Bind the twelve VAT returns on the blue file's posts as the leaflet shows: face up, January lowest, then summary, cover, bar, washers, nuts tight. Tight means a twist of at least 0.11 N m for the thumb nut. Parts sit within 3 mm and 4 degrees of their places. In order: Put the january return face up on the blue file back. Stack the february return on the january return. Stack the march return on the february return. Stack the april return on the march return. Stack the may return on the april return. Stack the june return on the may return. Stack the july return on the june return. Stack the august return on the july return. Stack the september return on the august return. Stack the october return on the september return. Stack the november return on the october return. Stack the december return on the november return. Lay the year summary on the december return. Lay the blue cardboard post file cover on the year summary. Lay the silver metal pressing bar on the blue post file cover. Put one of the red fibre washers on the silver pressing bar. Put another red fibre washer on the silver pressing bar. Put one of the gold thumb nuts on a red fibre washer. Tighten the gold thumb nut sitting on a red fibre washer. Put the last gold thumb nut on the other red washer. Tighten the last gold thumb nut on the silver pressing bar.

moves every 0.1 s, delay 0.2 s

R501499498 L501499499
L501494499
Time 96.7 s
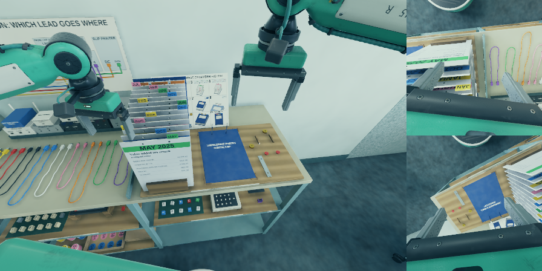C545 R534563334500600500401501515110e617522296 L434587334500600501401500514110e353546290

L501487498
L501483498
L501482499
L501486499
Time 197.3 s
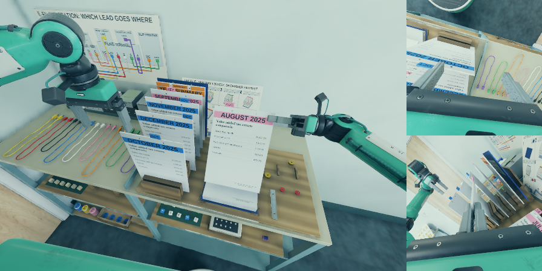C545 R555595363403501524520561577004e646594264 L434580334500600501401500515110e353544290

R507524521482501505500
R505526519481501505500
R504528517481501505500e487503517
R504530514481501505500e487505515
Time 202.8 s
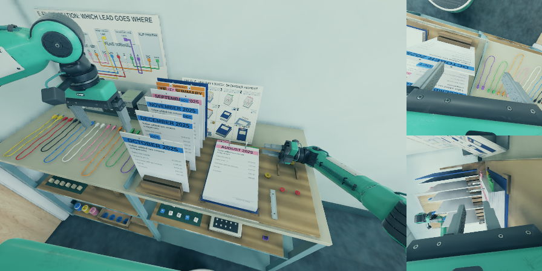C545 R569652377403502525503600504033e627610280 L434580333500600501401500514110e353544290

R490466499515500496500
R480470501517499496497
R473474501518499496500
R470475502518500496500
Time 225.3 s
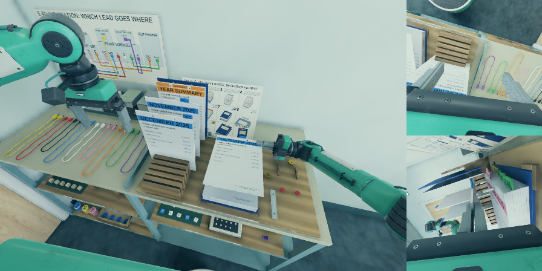C545 R560647379403503523500599487004e627607282 L434580333500600501401500515110e353544290

R501509501
R501507501
R501505500500501500500
R500504498501501500500
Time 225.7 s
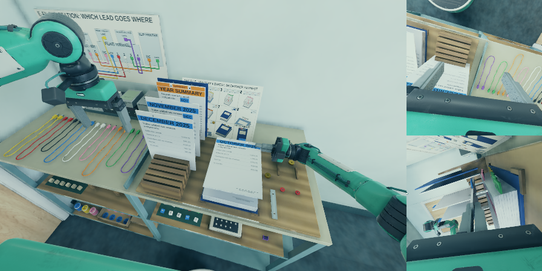C545 R560651379403503523500599487004e624610283 L434580334500600501401500514110e353544291

R500504497505502498500
R500501498512501497500
R501499500512500498500
R500499500
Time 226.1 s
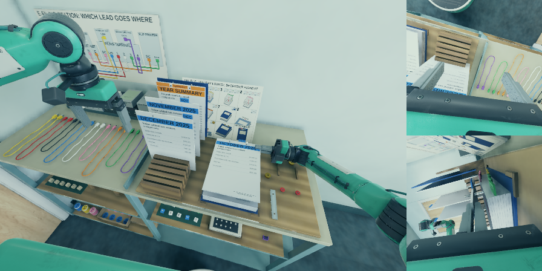C545 R560653379403503524502600495004e624611282 L434580333500600501401500515110e353544290

hold
hold
hold
R501498499500501500517
hold
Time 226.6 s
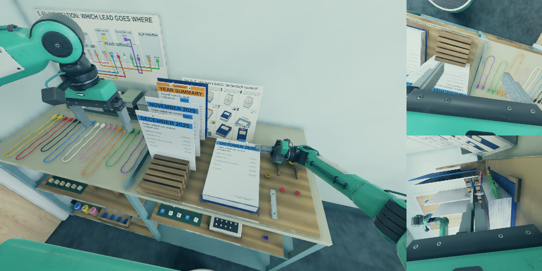C545 R560653379403503524503600503004e623612282 L434580333500600501401500515110e353544290

R500499499500500500500
hold
R502499498
R506499497
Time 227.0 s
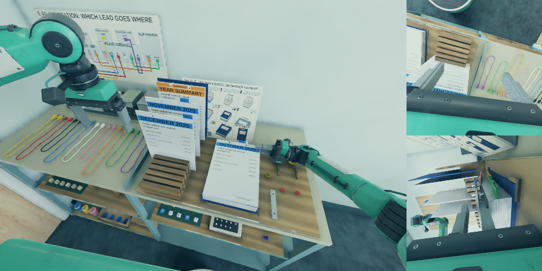C545 R560653379403503524504600503021e623612282 L434580333500600501401500515110e353544290

R512498496
R518498494
R519498494
R515499495
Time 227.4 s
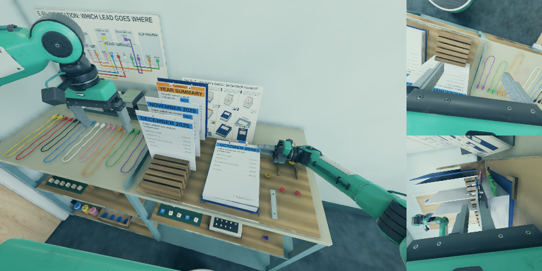C545 R564653378403503524504600503021e624612281 L434580333500600501401500515110e354544290

R509496497501500500500
R504491498503500499500
R502482498506500498495
R502471497510500498500
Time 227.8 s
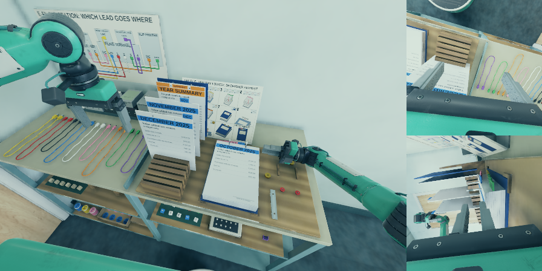C545 R569652377403503524504600504021e626611280 L434580333500600501401500514110e353544290

R496466497514500497500
R484468496516499496500e509490496
R474472496517499496500e505493499
R470475497518500496500
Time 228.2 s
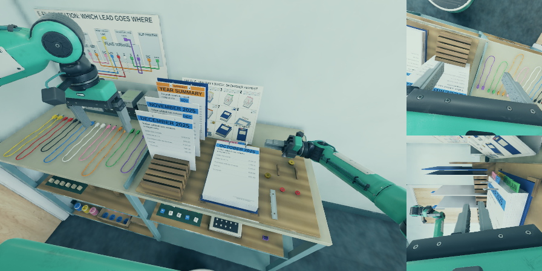C545 R567640376403503525508597521016e632607277 L434580333500600501401500515110e353544290

R469477496518500496500
R469476496518499496500
R469476496518499496500
R469475496518500496500
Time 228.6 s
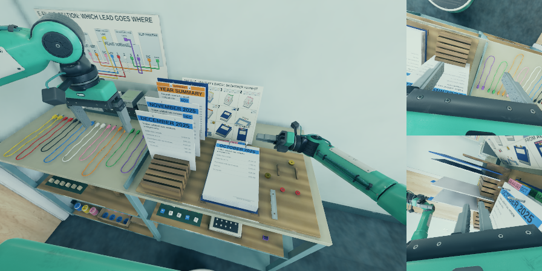C545 R555630375403503525514588546016e634605275 L434580333500600501401500514110e353544290

R469476496517500496500
R469476496517500496500
R469476496518500496500
R470476496518499496500
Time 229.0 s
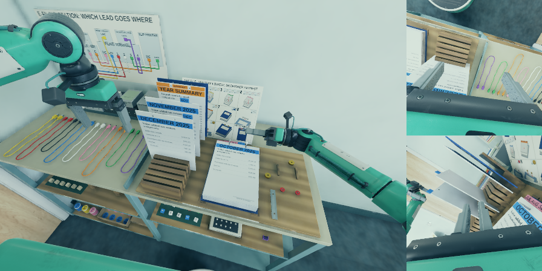C545 R541620374403502525519571568016e633606277 L434580333500600501401500515110e353544290

R470476496517499496500e492497512
R469476497517500496500e491497513
R469476497518500496500e490498513
R469476496518500496500
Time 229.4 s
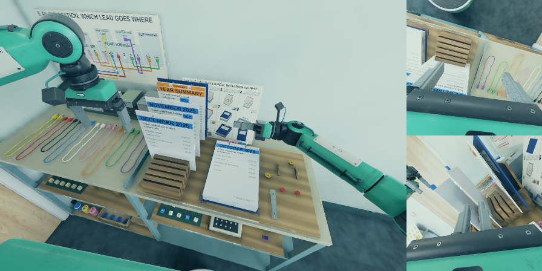C545 R527610373403502524522549584016e630605280 L434580333500600501401500515110e354544290

R470476496518500496500
R469475496517499496500
R469479497516499496500
R468485500515500497500
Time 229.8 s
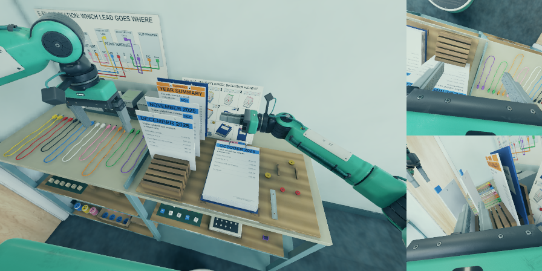C545 R513599372403501524524523594016e626604286 L434580333500600501401500515110e354544290

R473491502512500497500
R481495502508500498500
R490498501505500499500
R496499499
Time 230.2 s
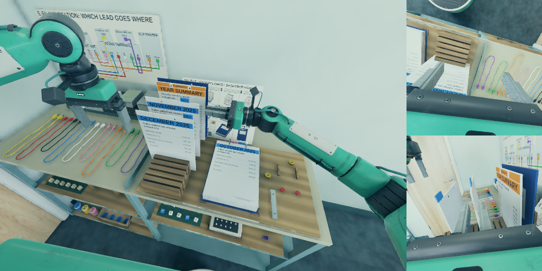C545 R501594372403501524524502597016e619603293 L434580333500600501401500514110e354544290

hold
hold
hold
R497499500
R492499501
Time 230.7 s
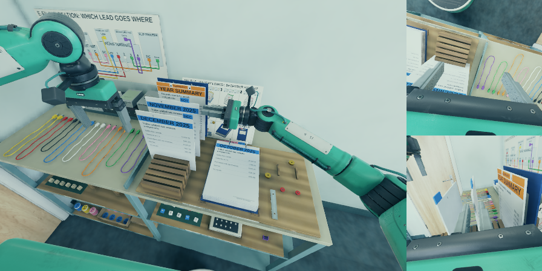C545 R498594372403501524524500597016e617604294 L434580333500600501401500515110e354544290

R486499502
R482499503
R484499503
R489499501
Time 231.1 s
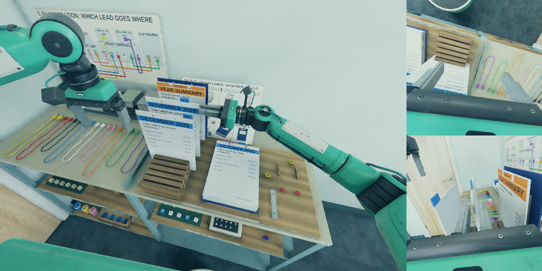C545 R495594373403501524524500597016e614603296 L434580333500600501401500514110e354544290

R496499500
R500499499
hold
R500499498500500500484
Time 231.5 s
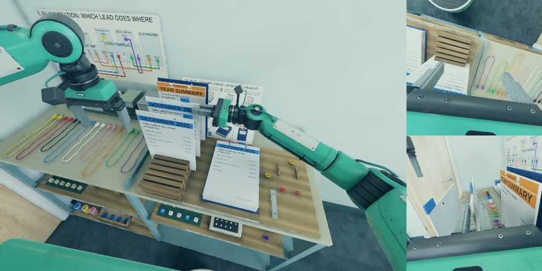C545 R490594375403501524524500597016e610603299 L434580333500600501401500514110e354544290

hold
hold
R501499499
R502498499
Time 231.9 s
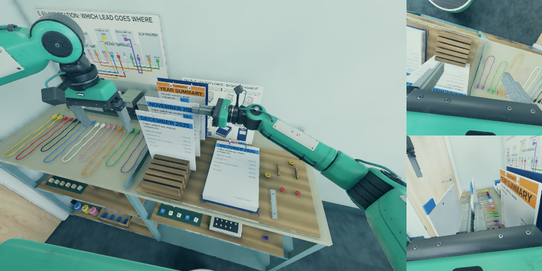C545 R489594375403501524524500597004e610603299 L434580333500600501401500515110e354544290

R505492498
R512484496
R527479492
R542480488e530491483
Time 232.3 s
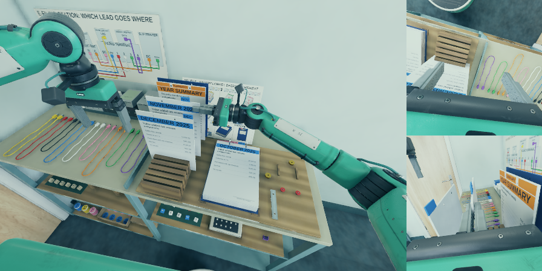C545 R491592374403501524524500597004e611602299 L434580333500600501401500514110e354544290

R552486486e534496475
R554493485e532502470
R555497485e529504468
R554499485e527504467
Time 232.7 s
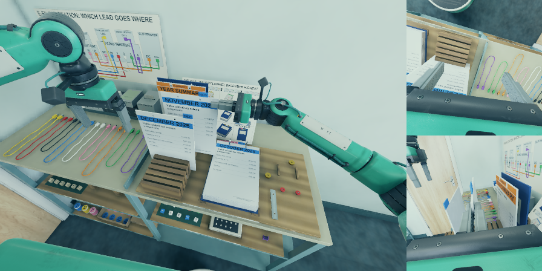C545 R509586370403502524524500597004e624597292 L434579333500600501401500515110e354544290

R555499485e526503467
R554499486500500502500e523501468
R551499491497500502500e518499474
R544499498494500503500e512497483
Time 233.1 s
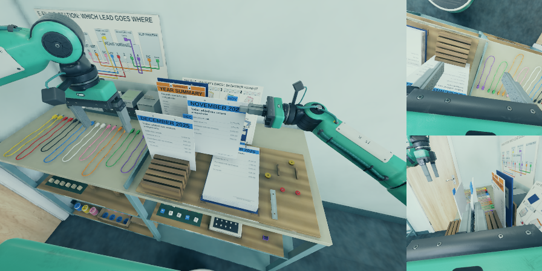C545 R533586364403502524524500597004e637598277 L434580333500600501401500514110e353544290

R531499510489500504500e504496497
R519499519484500505500
R514501523482501505500
R513503522482501505500
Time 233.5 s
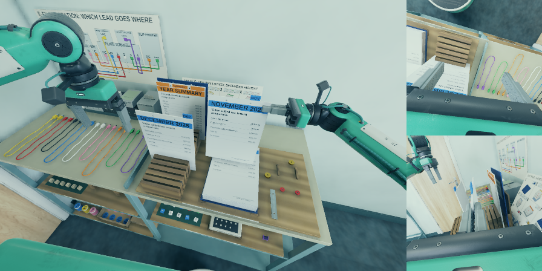C545 R549586366403501523523514596004e643595270 L434579334500600501401500515110e353544291

R514506520482501505500
R514509519482501505500
R513512518482501505500
R511515517481501505500
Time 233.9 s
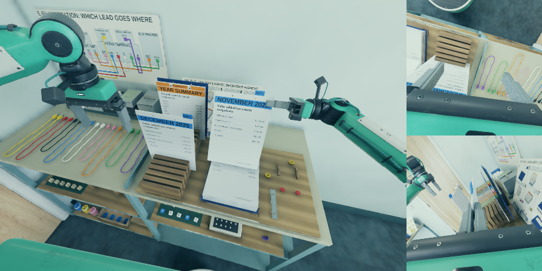C545 R555588376403501524522542588004e641593275 L434579333500600501401500515110e353544290

R509518515481501505500
R507521513482501505500
R505523511482501505500
R503525510481501504500
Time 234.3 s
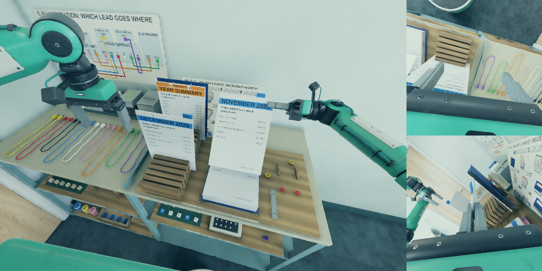C545 R560596383403502524519567572004e637593280 L434579333500600501401500515110e353544290

R503527507481501505500
R502529504482500505500
R501531501482500505500
R500532499481501505500e491507506
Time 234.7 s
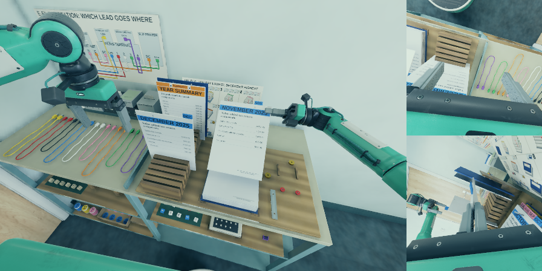C545 R561608387403502524514586550004e633595283 L434579333500600501401500515110e353544290

R500534496481501505500
R500534493481501504500
R498536489481500505500
R498535487481500505500
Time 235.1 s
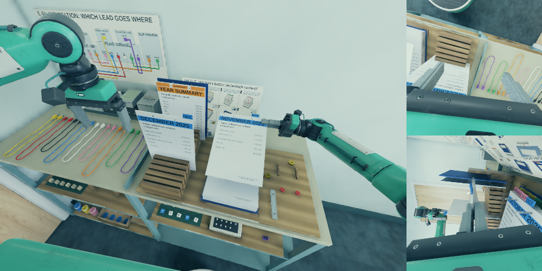C545 R562623387403503524509597524004e630599284 L434580333500600501401500514110e353544290

R497535485482500505500
R498531485484501504500
R498523488488500503500
R499513492492500502500
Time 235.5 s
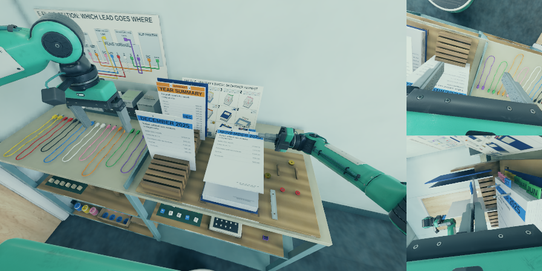C545 R561639382403503524502600496004e628605283 L434580333500600501401500514110e353544290

R499506496
hold
hold
R500498498499500501500
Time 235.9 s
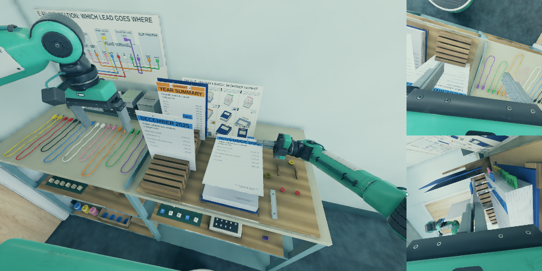C545 R560645379403504524501599487004e628607281 L434580333500600501401500514110e353544290

hold
hold
R500500499
R500503499
R500506499
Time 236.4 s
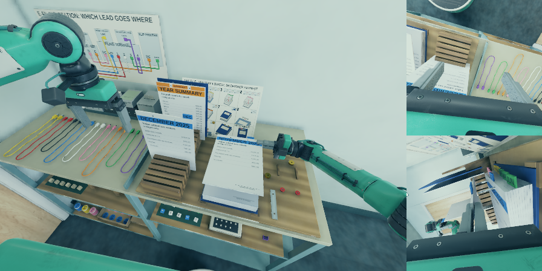C545 R560645379403504524501599486004e628607281 L434580333500600501401500515110e353544290

R500507499
R499509499
R500510500
R500508500
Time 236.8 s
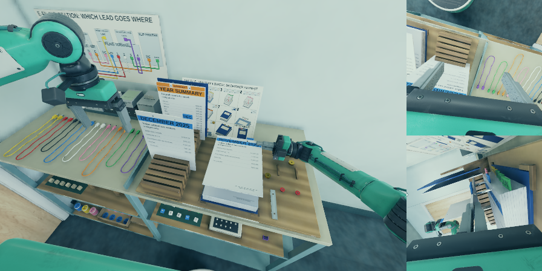C545 R560648379403504524500599486004e626609282 L434580333500600501401500514110e353544290

R501505499
R500503498501501500500
R499501496503501500500
R500501497508500499500
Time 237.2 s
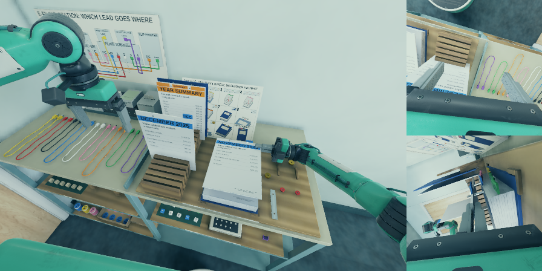C545 R560652379403504524501599486004e624611283 L434580333500600501401500514110e353544290

R500501499512499498500
R500500499508500499500
hold
hold
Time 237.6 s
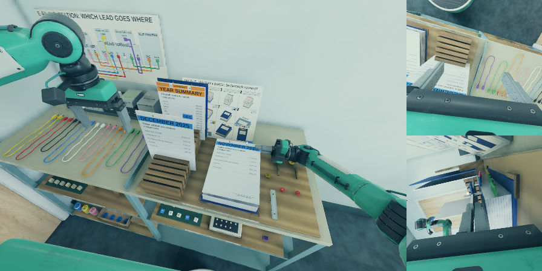C545 R560653379403504524504600499004e624612282 L434580333500600501401500515110e353544290

hold
R500498499501500500510
R500498499501500500509
hold
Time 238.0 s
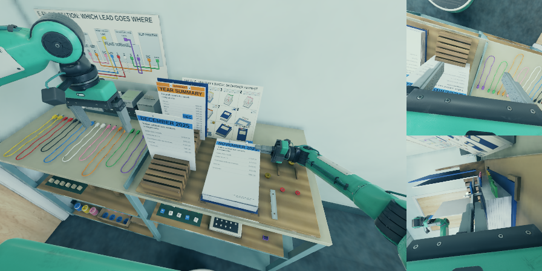C545 R560653379403504524504600501004e624612282 L434580333500600501401500514110e353544290

hold
R502499498
R506499497
R512499496
R518498494e505495499
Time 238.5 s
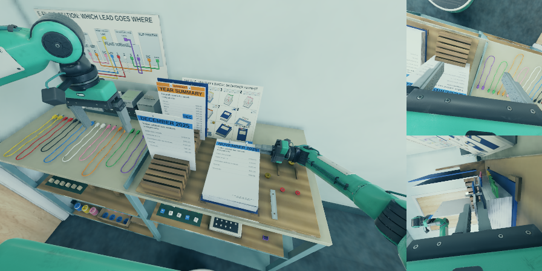C545 R560653379403504524504600501013e624612281 L434580333500600501401500514110e353544290

R519498494
R515498495
R508496497
R505490498502500499500
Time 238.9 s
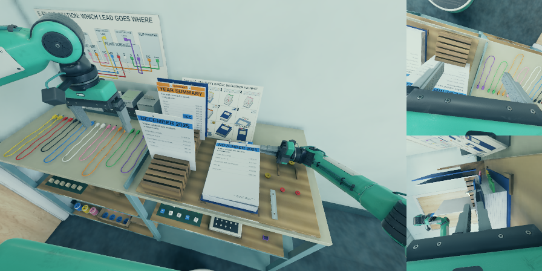C545 R567653377403504525504600501013e626611280 L434580333500600501401500515110e353544290

R503481497507500498503
R502471496511499497500
R494467494514499497500
R482469492516500497500
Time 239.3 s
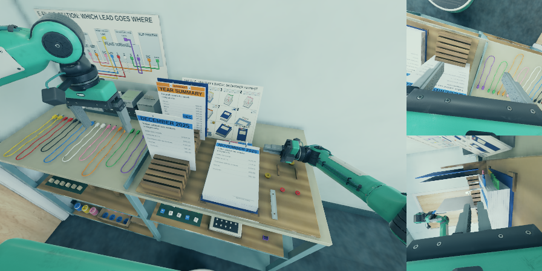C545 R569649376403504525506600506016e630609278 L434580333500600501401500514110e353544290

R472474489517500496500
R468476488518499496500
R468477487518499496500
R467478487518500496500
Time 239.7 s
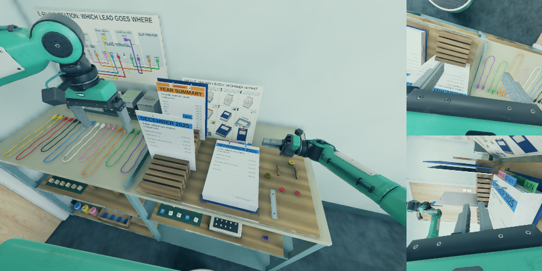C545 R562636373403503525511595529016e635606274 L434580333500600501401500514110e353544290

R467477488518500496500e501500499
R467477488518499496500e500498502
R467477488518499496500
R467477488518500496500
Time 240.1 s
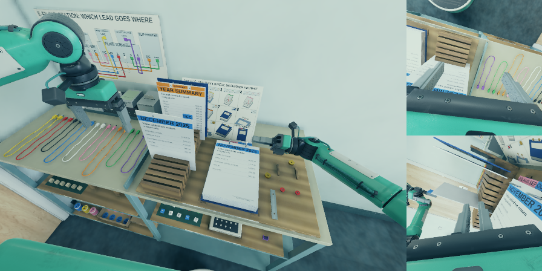C545 R548627368403503525516583554016e636606271 L434580334500600501401500515110e353544291

R468477487518500496500
R468477487517499496500
R467477487517499496500
R467477488518499496500
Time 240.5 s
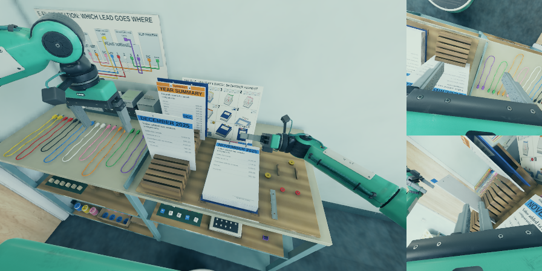C545 R533617363403502525521564574016e636606272 L434580334500600501401500514110e354544290

R467478488518499496500
R467478487518500497500
R467477487518500497500
R468477487518499496500
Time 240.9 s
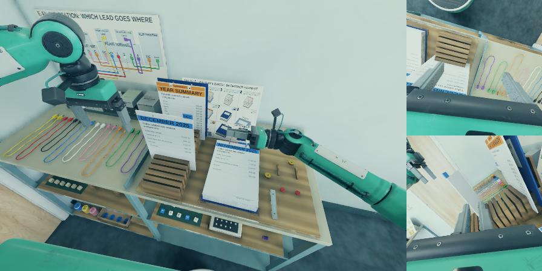C545 R519607359403502524523540589016e633607276 L434580334500600501401500514110e354544291

R467480490517499496500
R467485495515500496500
R471490498512500497500
R480495500508500498500
